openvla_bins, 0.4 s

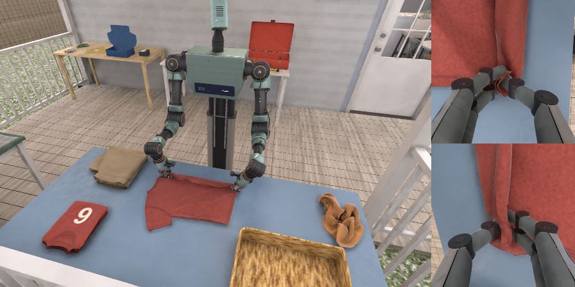R -272 180 1337, 18 66 73, -23 75 -62, 0, tips 0 -5 146, 12 6 147, -12 5 147. L 105 238 1266, -36 53 77, 22 -75 62, 0, tips 0 3 144, 12 -4 147, -12 -1 146. Base. Camera 1761, 1 -81 -59

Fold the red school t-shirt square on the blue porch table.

127 133 126 138 130 126 0 128 128 128 128 128 128 128 128 128 126 133 125 137 130 126 0 128 128 128 128 128 128 128 128 128 128 128 128
